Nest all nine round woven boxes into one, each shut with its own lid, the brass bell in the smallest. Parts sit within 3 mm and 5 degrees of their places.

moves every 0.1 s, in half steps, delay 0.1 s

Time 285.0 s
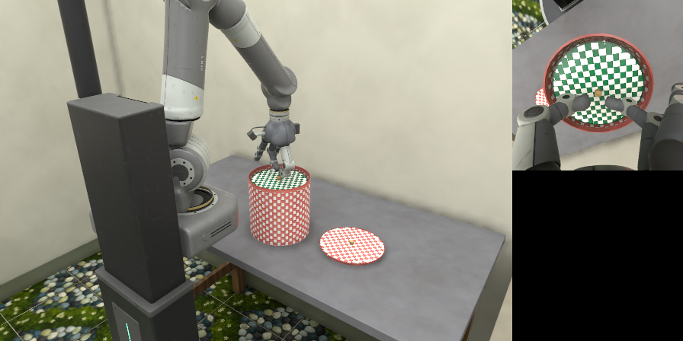C524 R516622530500600500466500594023t500476658i530624658m500522660r470623658e460492474

R587480458
R597494451
R596500449r500501500e567510480
R596502451
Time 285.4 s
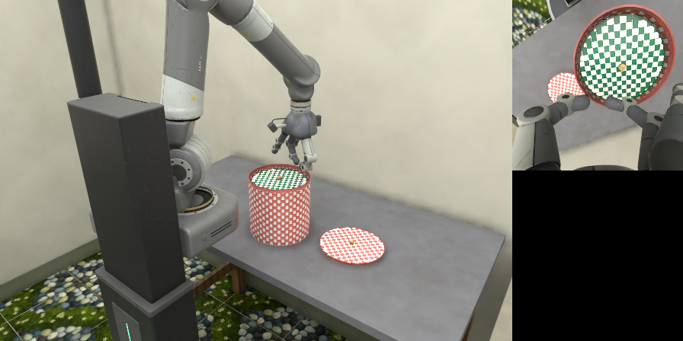C524 R534618521499600500466500594024t500475658i530624657m500523660r470624657e471494470

R596508451
R590524455
R582544459
R570568466
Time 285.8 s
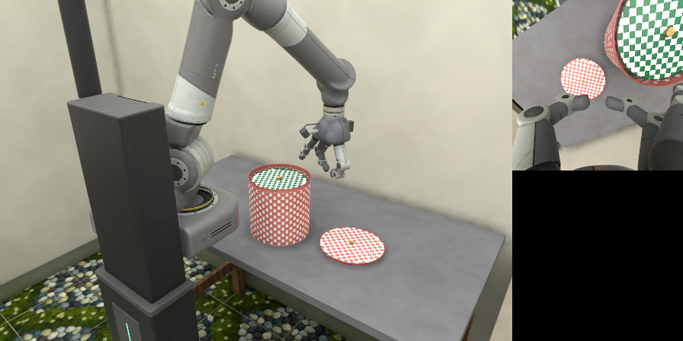C524 R555622510499600500466500594024t500475658i530624657m500523660r470625657e489498465

R552586475
R535596484
R522600490501498498500
R514596494
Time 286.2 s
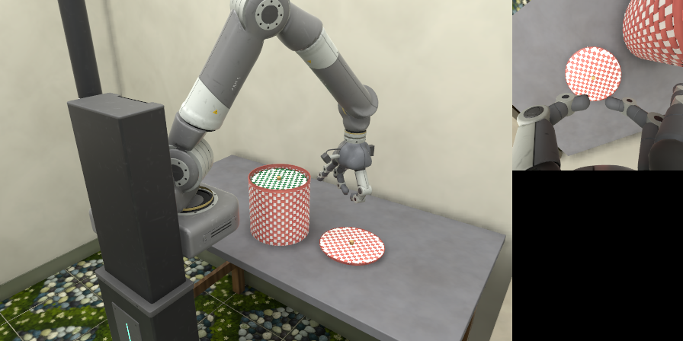C524 R566641504499600500466500594024t500475658i530624657m500523660r470625657e507508463

R510588495
R505574497
R503560499
R502544501
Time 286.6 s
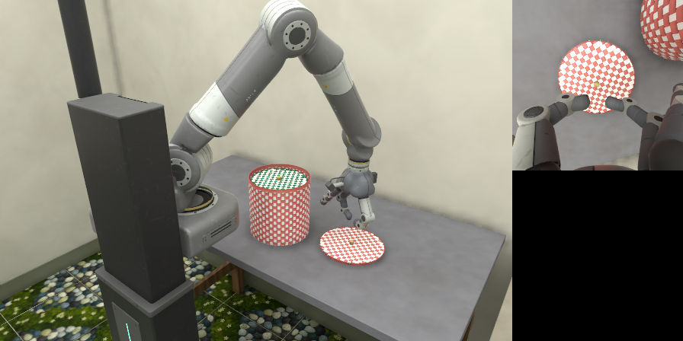C524 R568658503499600500465500594024t500475658i530624657m500523660r470625657e516515464

R499530502
R497516501
R498508499
R500504500
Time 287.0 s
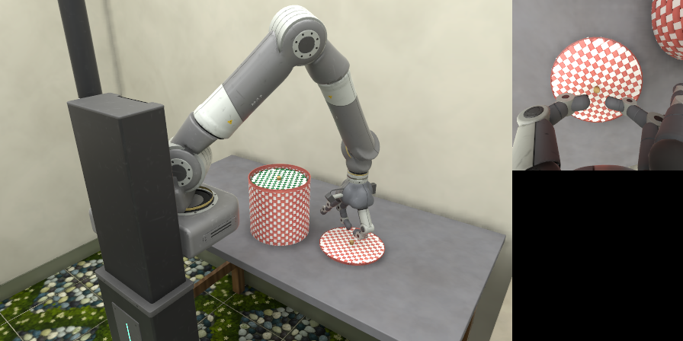C524 R568665503499600500465500594024t500475658i530624657m500523660r470625657e520519466

hold
hold
hold
hold
R500510500
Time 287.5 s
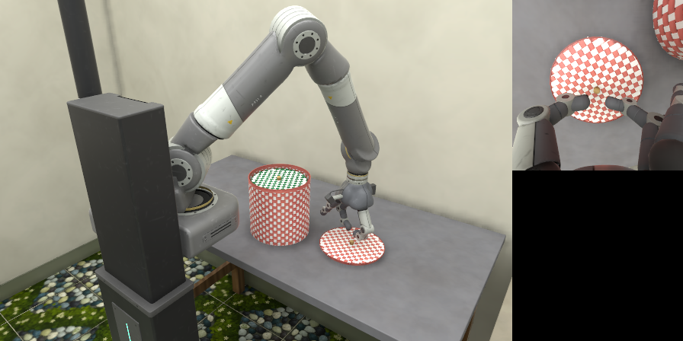C524 R568666503500600500465500594024t500475658i530624657m500523660r470625657e520519466

R499522502
R499526502e514514502
R500522500499500497500e512512502
R501520498e511510504
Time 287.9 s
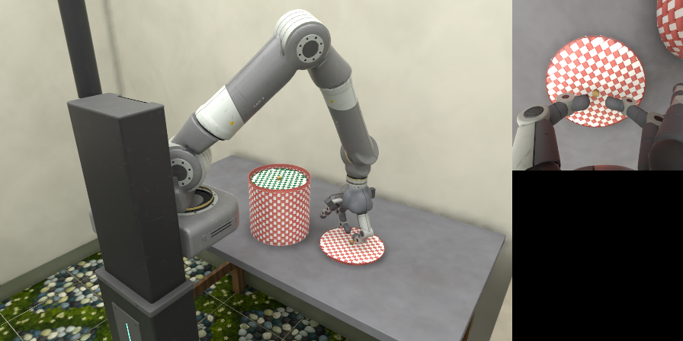C524 R568670504500600500465500594024t500475658i530624657m500523660r470625657e523522467

R498520499e511512506
R500520500e509512505
R500518500e509510505
Re505504504
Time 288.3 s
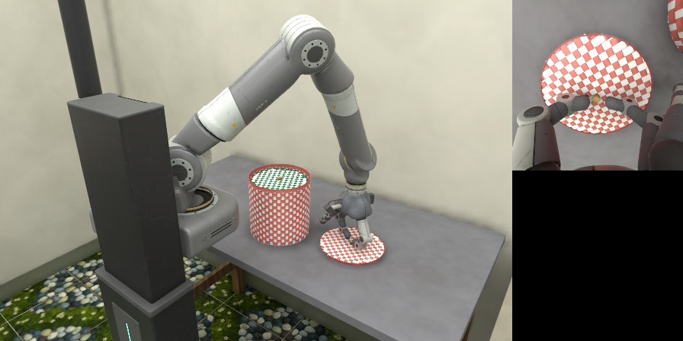C524 R568675503500600500465501594024t500475658i530624657m500523660r470625657e526524468

R500502500
hold
hold
Rt500505500m500496500
hold
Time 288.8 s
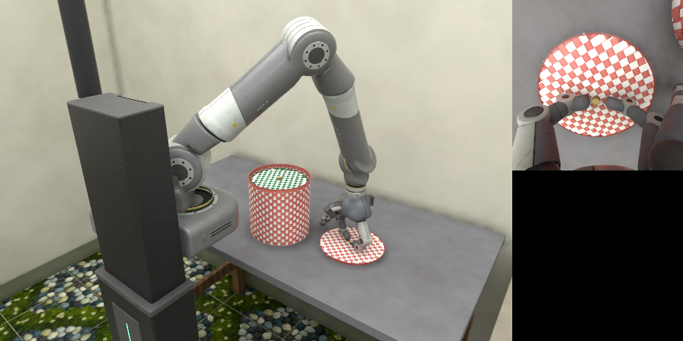C524 R568676503501600500465501594023t500476658i530624657m500522660r470625657e526524468

Rm500496500
Rt500503500m500496500
Rt500503500m500496500
Rt500498500m500496500
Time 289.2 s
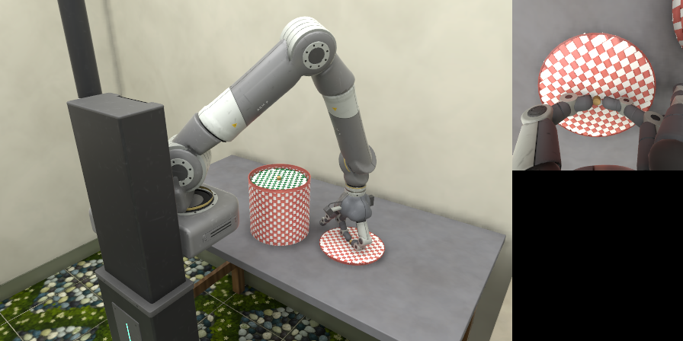C524 R568676503501600500465501594012t500481658i530624657m500516660r470625657e526524468

Rm500496500
Rt500499500m500499500
Rt500502499i500496504m500499499r500497503
Rt500503499i500493506m500499499r500495505
Rr500494505
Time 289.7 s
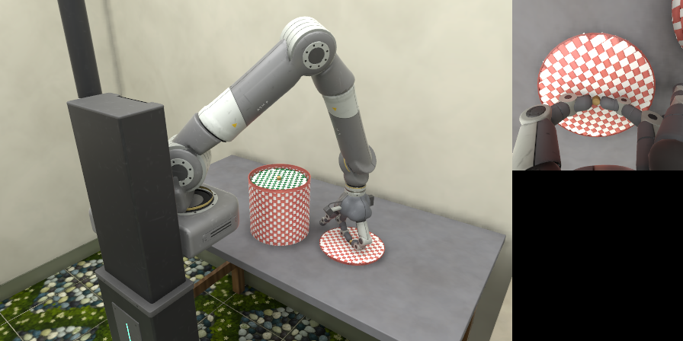C524 R568676503501600500465501594011t500479657i530624658m500514659r470624657e526524468

Rt500502500
Ri500496503
Ri500496503r500501499
Ri500496503
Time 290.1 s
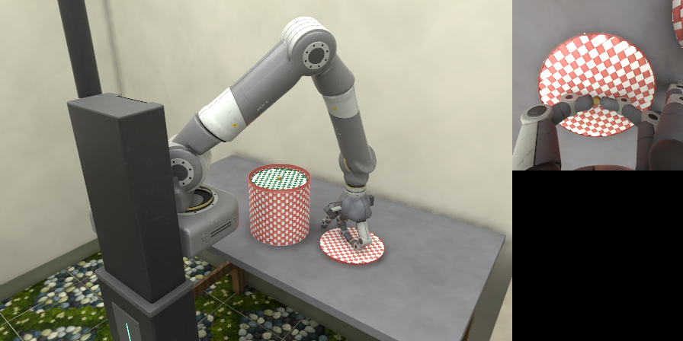C524 R568676503501600500465501594010t500481657i530616664m500514659r470615665e526524468

R500494500
R500482500
R500466500
R497452501
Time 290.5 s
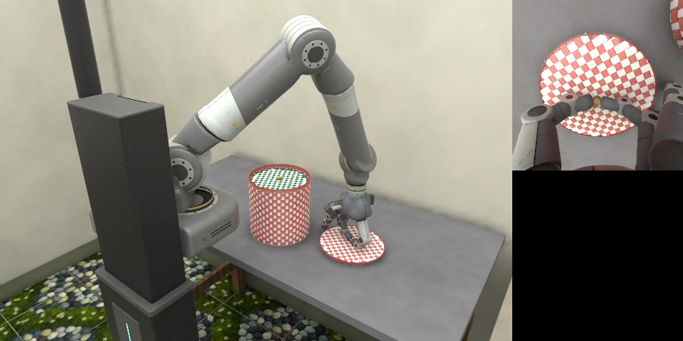C524 R568673503501600500465501594010t500481658i530614666m500514659r470614666e524522467

R496436501
R493420502
R490408505
R487404506
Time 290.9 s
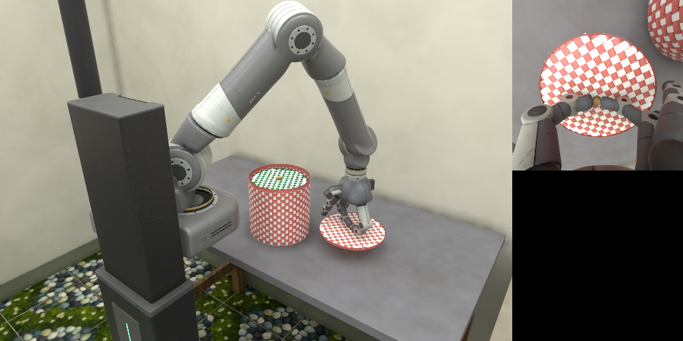C524 R567657504501600500465501594010t500481658i530613666m500514659r470613666e513512464

R486404506
R486402506
R486402506
R487402508
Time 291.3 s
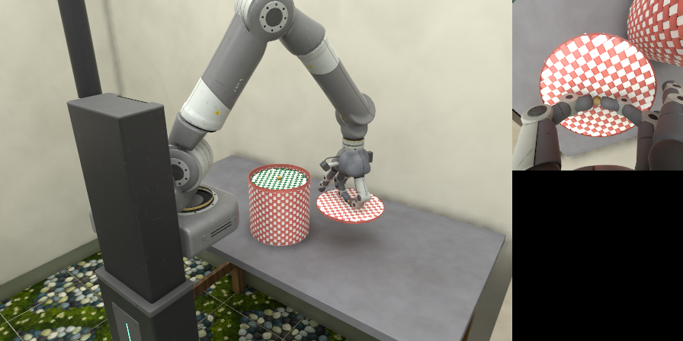C524 R564635505501600500465501594010t500481658i530613666m500514659r470613666e497502464

R475414511
R456432520
R436456528
R419480537
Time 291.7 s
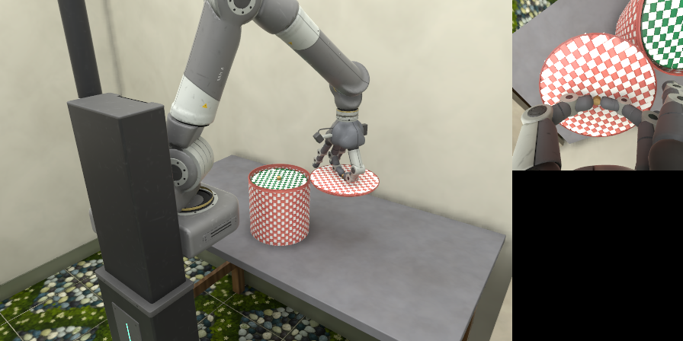C524 R558619508501600500465501594010t500481658i530613666m500514659r470613666e485497466

R412492539
R410494538
R408494538
R410496538
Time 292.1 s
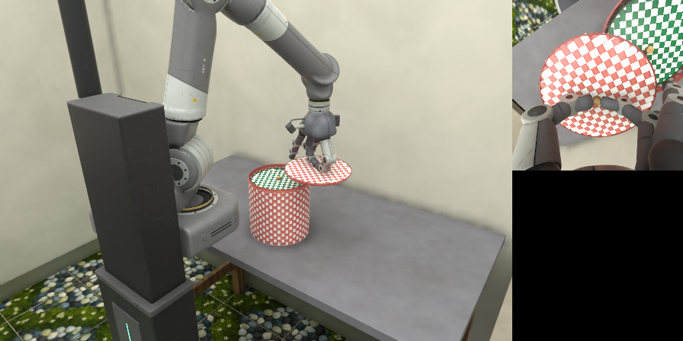C524 R536616517501600499465501594010t500481658i530613666m500514659r470613666e465492472

R419500537
R431504531
R449514522
R466526514501500503500
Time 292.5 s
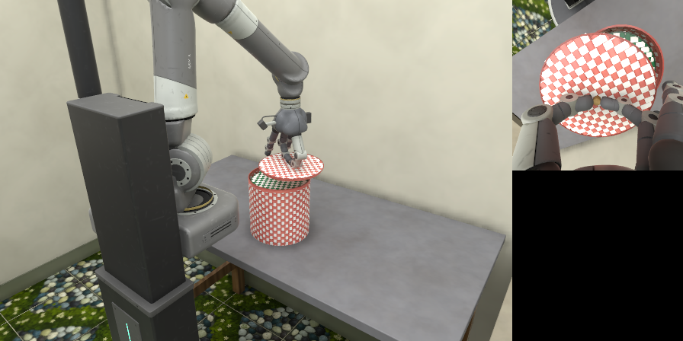C524 R519616524501600499465501594010t500481658i530613666m500514659r470613666e454492474

R482530509
R492526504
R497520501
R500512500
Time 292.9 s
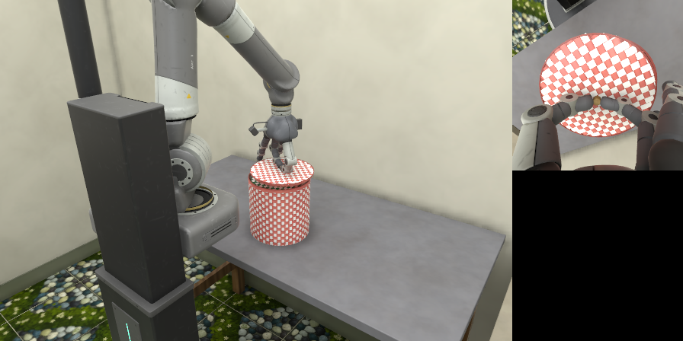C524 R516622526500600500466500594010t500481658i530613666m500514659r470613666e459492474

hold
hold
hold
hold
hold
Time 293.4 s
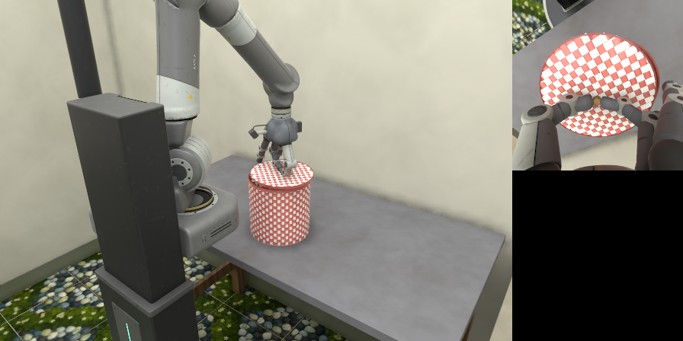C524 R516623526500600500466500594010t500481658i530613666m500514659r470613666e459492474

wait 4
R497502510
R495504517
R493506521
R493506521
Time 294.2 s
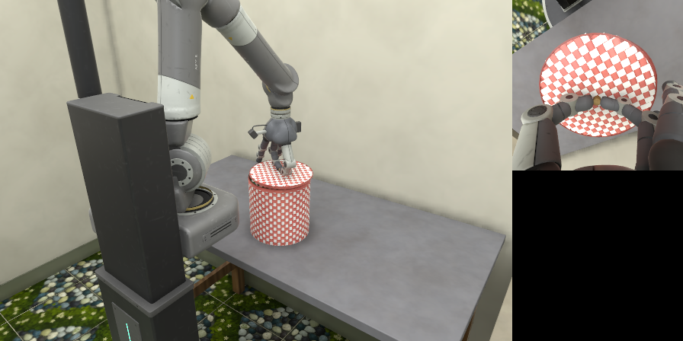C524 R515624528500600500466500594010t500481658i530613666m500514659r470613666e461492474

R496508513
R498512506
R500516500
R500514500
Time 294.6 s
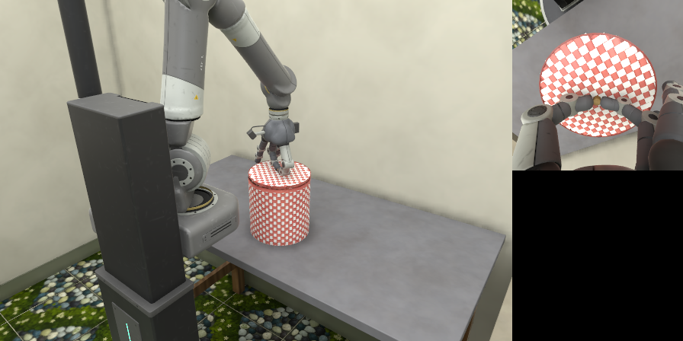C524 R514626531500600500466500594010t500481658i530613666m500514659r470613666e466493474

R500508500
hold
hold
Ri500499501r500503498
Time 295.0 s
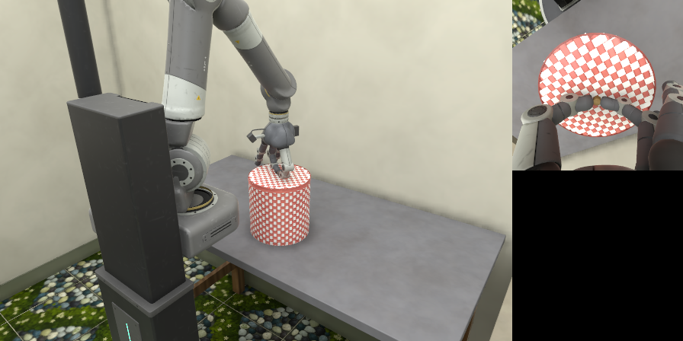C524 R514628531500600500466500594010t500481657i530613666m500515659r470613666e467493474

Ri500499500m500499500r500501499
Rt500499500i500500499m500501500r500499500
Rt500498500i500501499m500502500r500499501
Rr500497502
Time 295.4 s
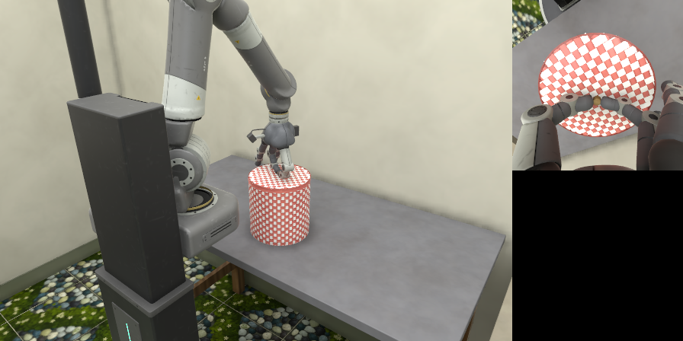C524 R514628531500600500466500594012t500480657i530613666m500516659r470614666e467493474

hold
Rr500499501
R500498500t500496500m500504500r500499501
R500484500t500486500i500505496m500513500r500508494
R500468500t500485502i500508494m500515501r500509492
R503450497i500508493r500508493
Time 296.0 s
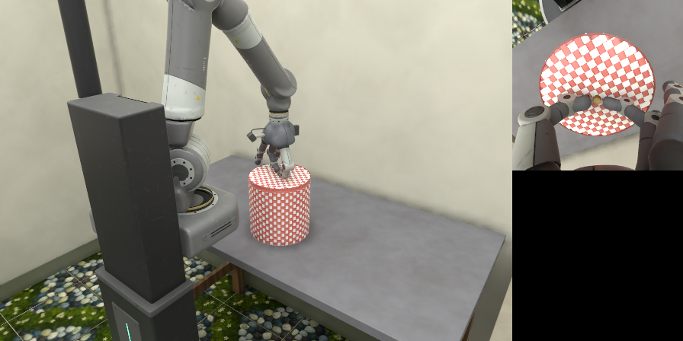C524 R514626531500600500466500594022t500475657i530615665m500521659r470613667e465493474

R509436492t500495501i500506495m500506500r500507494
R523428480e437500505
R540426467r500504497e451502508
R552434456t500500499i500501499
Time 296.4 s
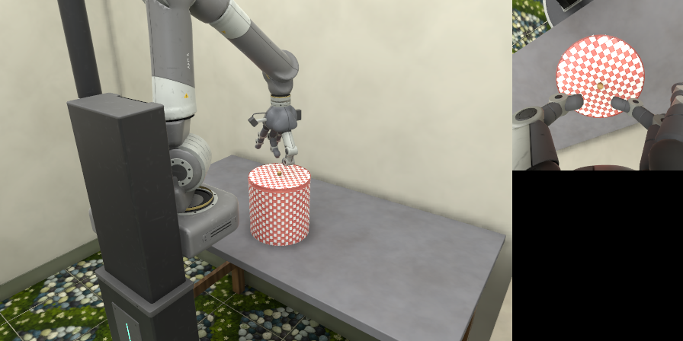C524 R518611528501600500465500594044t500465658i530624658m500532660r470624658e449492475

R557444453
R554454454
R544462462
R532472472
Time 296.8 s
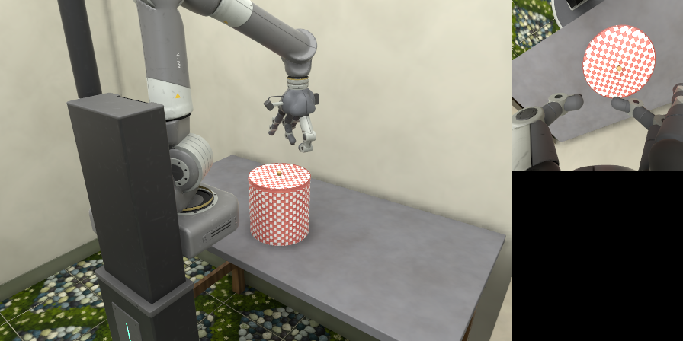C524 R529599518500600501465499594044t500465658i530624657m500533660r470625657e449492474

R523482482
R511492491
hold
hold
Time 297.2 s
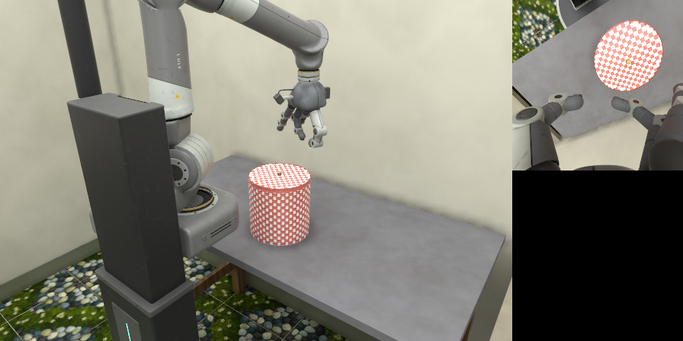C524 R533595515500600500465500594044t500465658i530624657m500533660r470625657e450492474

hold
hold
hold
hold
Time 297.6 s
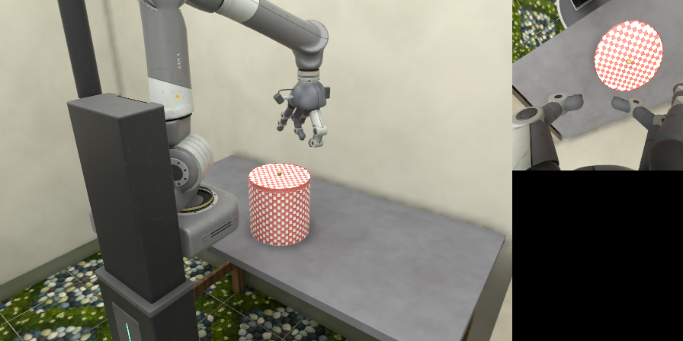C524 R533595515500600500466500594044t500465658i530624657m500533660r470625657e450492474

hold
hold
hold
hold
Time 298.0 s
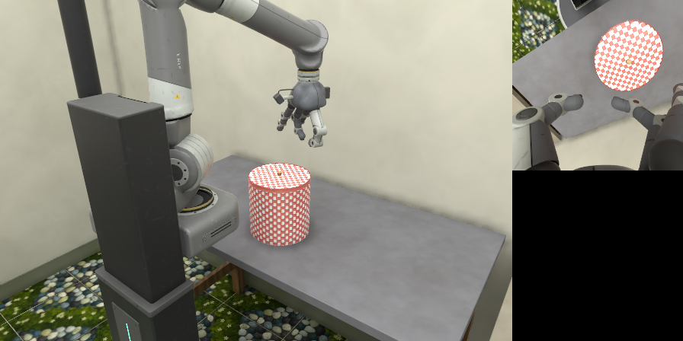C524 R533595515500600500466500594044t500465658i530624657m500533660r470625657e450492474

hold
hold
hold
hold
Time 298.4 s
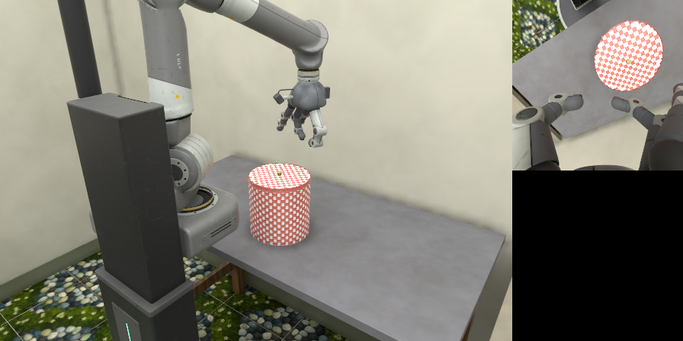C524 R533595515500600500466500594044t500465658i530624657m500533660r470625657e450492474

done
